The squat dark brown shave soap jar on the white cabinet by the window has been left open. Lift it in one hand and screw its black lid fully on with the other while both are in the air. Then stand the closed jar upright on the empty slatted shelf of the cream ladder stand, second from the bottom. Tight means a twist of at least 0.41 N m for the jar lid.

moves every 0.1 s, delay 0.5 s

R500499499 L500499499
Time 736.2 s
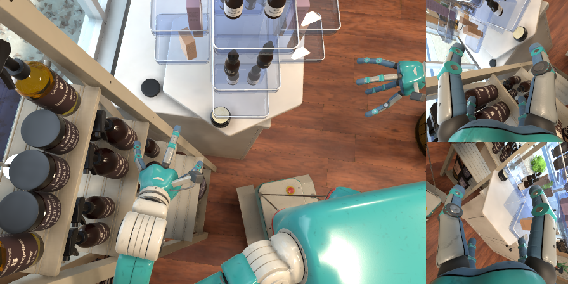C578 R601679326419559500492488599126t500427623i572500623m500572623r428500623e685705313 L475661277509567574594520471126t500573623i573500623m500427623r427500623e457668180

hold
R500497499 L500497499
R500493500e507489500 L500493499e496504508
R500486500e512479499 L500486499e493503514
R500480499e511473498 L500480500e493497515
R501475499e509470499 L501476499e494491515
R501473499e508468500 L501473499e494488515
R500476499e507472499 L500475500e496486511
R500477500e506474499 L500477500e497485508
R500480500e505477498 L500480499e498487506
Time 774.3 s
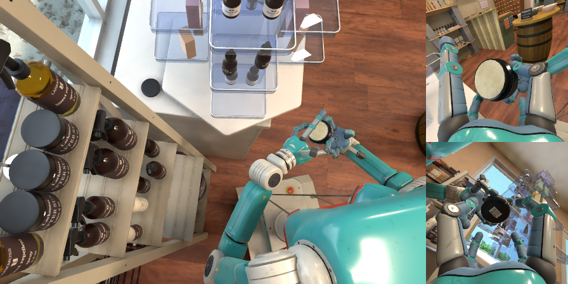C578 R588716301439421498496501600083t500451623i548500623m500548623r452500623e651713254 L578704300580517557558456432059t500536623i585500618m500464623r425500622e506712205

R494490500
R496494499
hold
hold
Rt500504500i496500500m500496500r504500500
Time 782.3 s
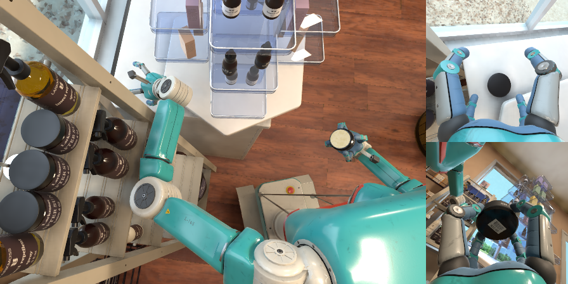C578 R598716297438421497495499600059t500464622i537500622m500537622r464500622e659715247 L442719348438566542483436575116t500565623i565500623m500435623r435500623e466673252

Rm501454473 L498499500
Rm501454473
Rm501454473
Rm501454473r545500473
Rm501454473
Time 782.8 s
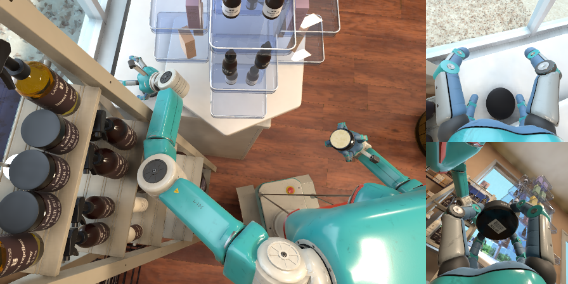C578 R598716297438421497495499600059t500463622i537500622m500537622r464500622e659715247 L436723354431561540495441581116t500565623i565500623m500435623r435500623e470667264

Rm501454473
Rt500534485m501454474
R500498499m501454474
Rm501454473
Rm502454473
R500498499m502454473
Rm502454473
Rm502454473
Rm502454473
Rm502454473 Le499495503
Rm502454473
Rm502454473
Rm502454473 L500499499
Rm502454473
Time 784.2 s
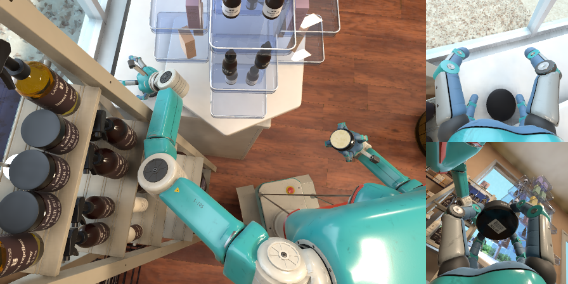C578 R598716296438421497495499600059t500463622i537500622m500537622r464500622e659715247 L435723354431560540495441581116t500565623i565500623m500435623r435500623e471667264

Rm502454473 L500500500
Rm502454473 L498506503500500501500
Rm502454473 L497511505e510501511
Rm502454473 L499511504e508499510
Rm502454473 L500507500500499500500e505499506
Rm502454473 L501504494500496498500e501498502
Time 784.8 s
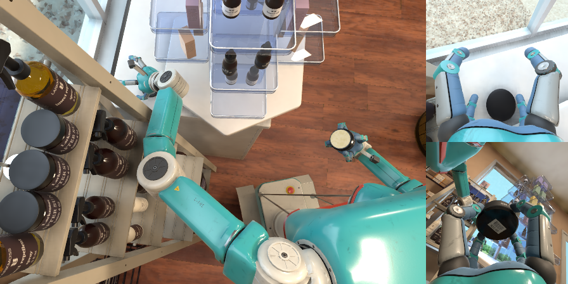C578 R598716296438421497495499600059t500463622i537500622m500537622r464500622e659715247 L435723355431560540495441581116t500565623i565500623m500435623r435500623e470666265

Rm502454473 L501500489499493497500e498495500
Ri454500473m502454473 L501500484497491496500e496493500
Rm502454473 L501500482497489494500e496492500
Rm502454473 L500499483497489494500
Rm502454473 L501499485498490495500
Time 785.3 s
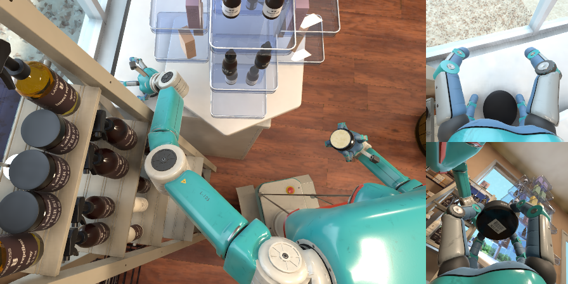C578 R598716296438421497495499600059t500463622i537500622m500537622r464500622e659715247 L435729356430560539494441581116t500565623i565500623m500435623r435500623e474666269

Rm502454473 L501500489499493497500
Rm502454473 L500498493499496498500
Rm502454473 L500492498499498498500
Rm502454473 L501489502499498497500
Rm502454473 L502492502497497494500
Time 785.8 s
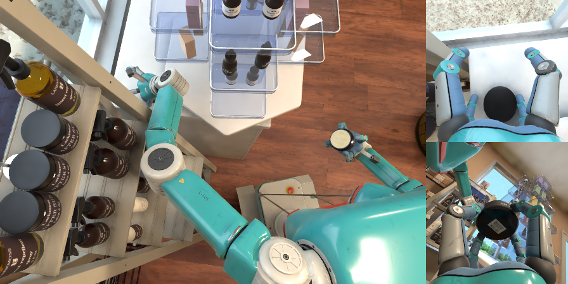C578 R598716296438421497495499600059t500463622i537500622m500537622r464500622e659715247 L435729347430568523474446580116t500565623i565500623m500435623r435500623e472663269

Rm502454473 L502497501497496491500
Rm502454473 L501499501498497493500
Rm502454473 L501499500498498495500
Rm502454473
Rm502454473 L500499499500499499500
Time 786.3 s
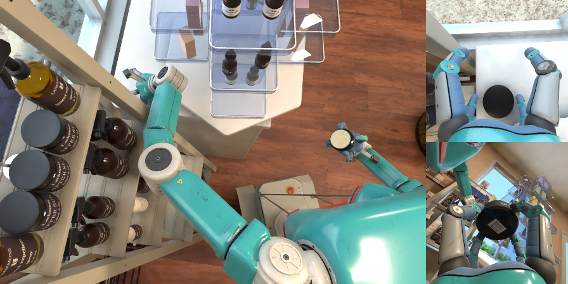C578 R598716296438421497495499600059t500463622i537500622m500537622r464500622e659715247 L435727345433572516465450579116t500565623i565500623m500435623r435500623e471661269

Rm502454473 L500499499
Rm502454473
Rm502454473
Rm502454473
Rm502454473 L500500499
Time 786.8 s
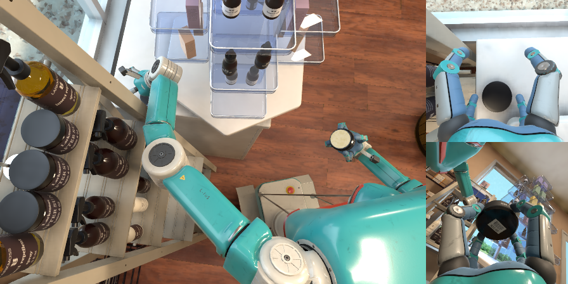C578 R598716296438421497495499600059t500463622i537500622m500537622r464500622e659715247 L436727346440579511457457580116t500565623i565500623m500435623r435500623e474661272

Rm502454473 L500503500
Rm502454473 L500507500
Rm502454473 L500508500
Rm502454473 L501506499t500493500i494500500m500506500r506500500
Rm502454473 L501503499t500487500i488500500m500513500r512500500
Rm502454473 L501502499i488500500r512500500
Rm502454473 L502501499t500492500i489500500m500511500r511500500
Rm502454473 L502500499t500496500i495500500m500501500r501500500
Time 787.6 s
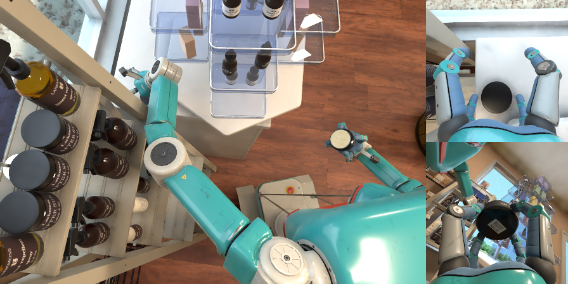C578 R598716296438421497495499600059t500463622i537500622m500537622r464500622e659715247 L436729346440579510457457579116t500565623i565500623m500435623r435500623e475662272

Rm502454473 L502500499t500497500i496500500r499500500
Rm502454473 L502500499t500503500i492500500m500510500r510500500
Rm502454473 L502500499t500490500i474500496m500529497r529500497
Rm502454473 L502500499t500476497i458500487m500546488r547500488
Rm502454473 L502500499t500473496i461500486m500547486r547500486
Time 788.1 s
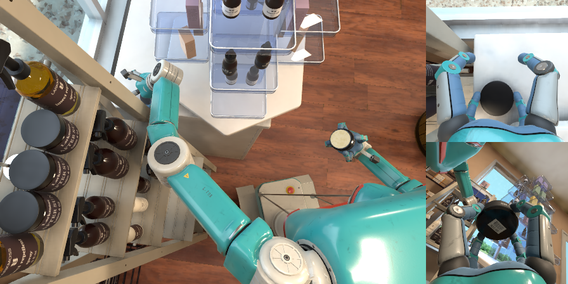C578 R598716296438421497495499600059t500463622i537500622m500537622r464500622e659715247 L436732346440579510457457579093t500552623i553500623m500446623r446500623e476663273

Rm502454473 Lt500507500i519500503m500502500r502500500
Rm502454473 Lm500502500r502500500
Rm503454473 Lt500514501i530500508m500509500r509500500
Rm503454473 Lt500506500i516500501m500508501r508500501
Rm503454473 Lr509500501
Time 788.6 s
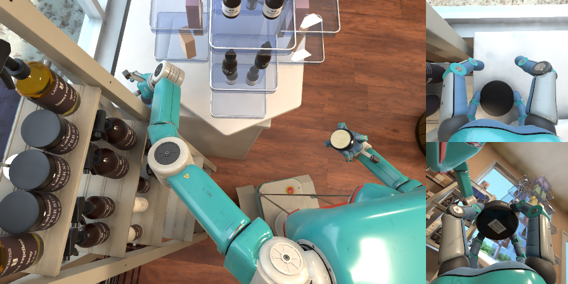C578 R598716296438421497495499600059t500463622i537500622m500537622r464500622e659715247 L437733346440579510457457579080t500542623i530500620m500449623r449500623e476663273

Rm503454473 Lm500510500r510500500
Rm503454473 Lr511500500
Rm503454473 Lm500511500r512500500
Rm503454473 Lm500512500r513500500
Rm503454473 L500497499m500513500r514500500
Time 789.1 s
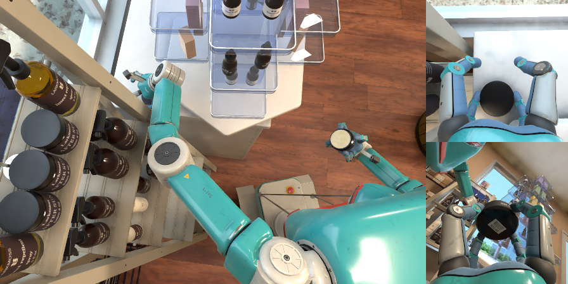C578 R598716296438421497495499600059t500463622i537500622m500537622r464500622e659715247 L438733345440579510457457579085t500546623i544500623m500448623r447500623e476663273

Rm503454473 L500487499m500514500
Rm503454473 L501474499501501500500m500515500r515500500
Rm503454473 L506461496505503499500m500516499r516500500
Rm503454473 L511455491509506498500r517500499
Rm503454473 L516454487511509497500m500517499r518500499
Rm503454473 L522460486512512496500m500518499
Rm503454473 L528475487510514495500m500519499r519500499
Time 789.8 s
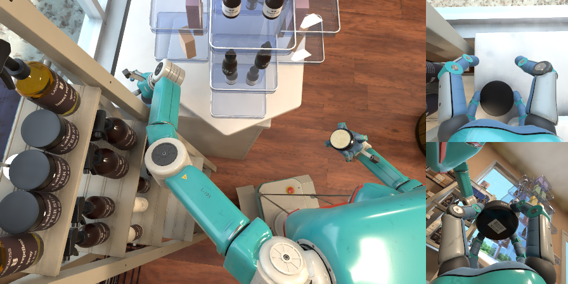C578 R598716297438421497495499600059t500463622i537500622m500537622r464500622e659715247 L438729345440579511457457579086t500547623i547500623m500448623r448500623e475662272

Rm503454473 L531490488508516495500r520500499
Rm503454473 L533502489505518495500m500520498r521500498
Rm503454473 L533509490503519496500m500521498
Rm503454473 L531510491501519497500m500522498r522500498
Rm503454473 L528509490500519499500r523500498
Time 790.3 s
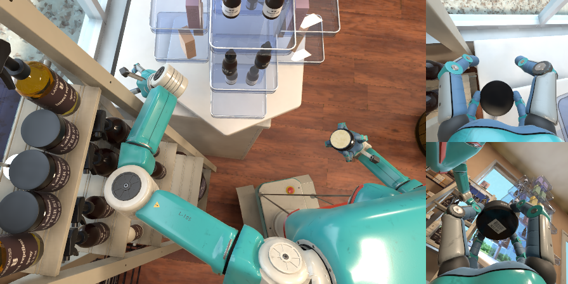C578 R598716296438421497495499600059t500463622i537500622m500537622r464500622e659715247 L446708340448578534467445577086t500547623i547500623m500448623r448500623e458650256

Rm503454473 L525507490500518501500m500523498
Rm503454473 L521505491499518502500m500524497r524500497
Rm503454473 L517502492498518504500r525500497
Rm503454473 L513501492497517506500m500525497e498492497
Rm503454473 L510500493497514505500m500526497r526500497e499491500
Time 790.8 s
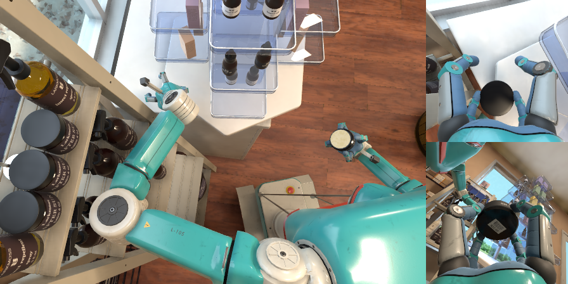C578 R598716296438421497495499600059t500463622i537500622m500537622r464500622e659715247 L464711335469579553490441580086t500547623i547500623m500448623r449500623e453648244

Rm503454473 L507499495498510504500
Rm503454473 L505499497499507503500m500527496r527500496
Rm503454473 L503499498m500528496r528500496
Rm503454473 L501499499500501500500
Rm503454473 Lm500529495r529500495
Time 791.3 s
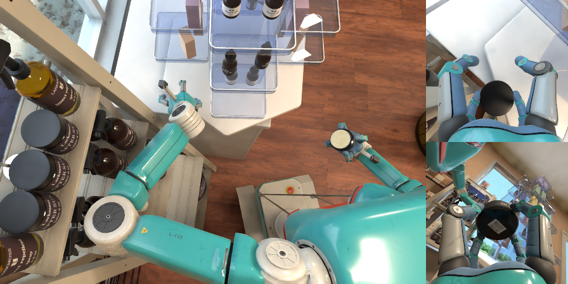C578 R598716296438421497495499600059t500463622i537500622m500537622r464500622e659715247 L474714331482579559521445581086t500547623i547500623m500449623r449500623e452646240

Rm503454473 Lm500530495r530500495
Rm503454473
Rm503454473 Lm500531495r531500495
Rm503454473 Le500511495
Rm503454473 Lm500532494r532500494e501522491
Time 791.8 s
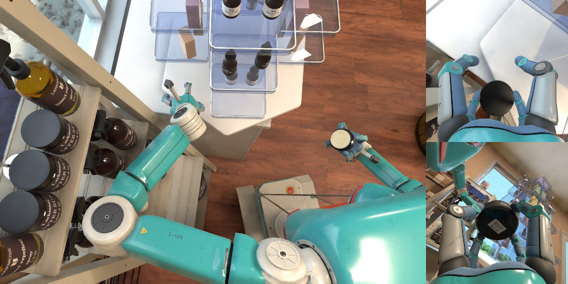C578 R598716296438421497495499600059t500463622i537500622m500537622r464500622e659715247 L476714330484579559530447579086t500547623i547500623m500449623r449500623e451644240

Rm503454473 Lm500533494e502527489
Rm503454473 Lr533500494e504528490
Rm503454473 Lm500534493e505529490
Rm503454473 Lr534500494e507531491
Rm503454473 Lm500535493r534500493e509532491
Rm503454473 Lm500536493r535500493e512533492
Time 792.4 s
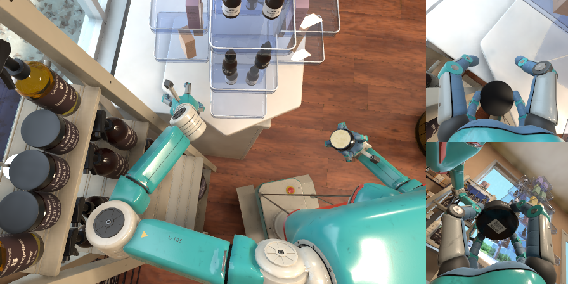C578 R598716296438421497495499600059t500463622i537500622m500537622r464500622e659715247 L476714330485579559530447579085t500547623i547500623m500449623r449500623e451649238

Rm503454473 L500499499m500536492e515535493
Rm503454473 Lm500537492r536500493e517535494
Rm503454473 L501499499r537500492e520535496
Rm503454473 Lm500538492e523535498
Rm503454473r545500474 Lm500538491r538500492e526534499
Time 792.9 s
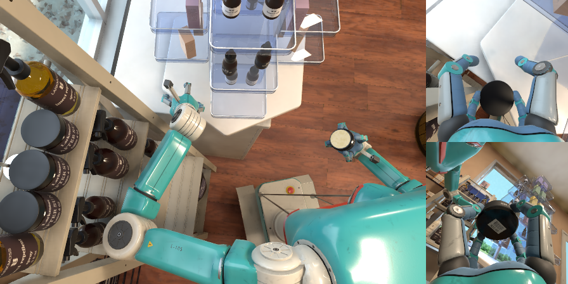C578 R598716296438421497495499600059t500463622i537500622m500537622r464500622e659715247 L476713330485579559530447579085t500547623i547500623m500449623r449500623e455665232

Rm503454473 Lm500539491e529532501
Rm503454473 L500499500r539500491e531530503
Rm503454473 L500500499m500540490e531527505
Rm503454473 Lr540500491e520516504
Rm503454473 Lm500541490
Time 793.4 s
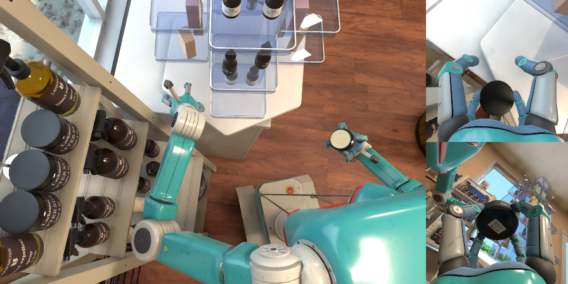C578 R598716296438421497495499600059t500463622i537500622m500537622r464500622e659715247 L476713330485579559530447579085t500547623i547500623m500449623r449500623e465684229

Rm503454473 Lr541500490
Rt500534486m503454473
Rm503454473
Rm503454473 L501498497500502500500
Rm503454473 L503498491501504501500
